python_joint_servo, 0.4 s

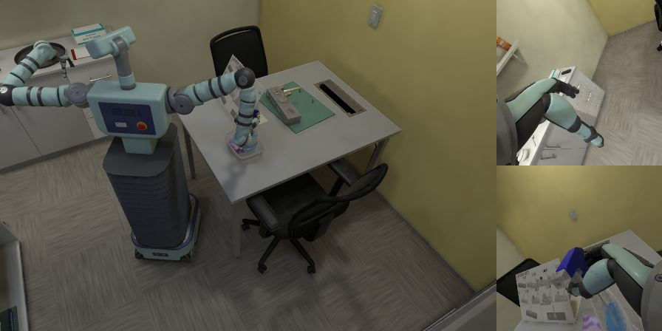R joints -11 121 -96 127 54 126 34, 145 -533 299, 90 37 -24, 39 -92 5, 31, tips 12 19 103, 17 64 105, 3 61 104. L joints -49 84 68 124 113 -80 43, 326 455 388, 1 0 -100, -100 0 -1, 81, tips 13 10 103, 18 -89 104, 3 -89 105. Torso joints 296. Base. Camera -1192 -590 1440, 66 3 -75, 6 -100 2
right.servo_j([-0.196, 2.116, -1.668, 2.211, 0.934, 2.197, 0.590])
right.gripper.move(0.031)
right.move_thumb(0.012, 0.019, 0.103)
right.move_index(0.017, 0.064, 0.105)
right.move_middle(0.003, 0.061, 0.104)
left.servo_j([-0.848, 1.472, 1.179, 2.173, 1.965, -1.400, 0.757])
left.gripper.move(0.081)
left.move_thumb(0.013, 0.010, 0.103)
left.move_index(0.018, -0.089, 0.104)
left.move_middle(0.003, -0.089, 0.105)
torso.move(0.296)
base.move(0.000, 0.000, 0.000)

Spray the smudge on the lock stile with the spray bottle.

right.servo_j([-0.192, 2.114, -1.669, 2.212, 0.929, 2.206, 0.581])
right.gripper.move(0.016)
right.move_thumb(0.016, 0.041, 0.098)
right.move_index(0.018, 0.047, 0.101)
right.move_middle(0.003, 0.054, 0.102)
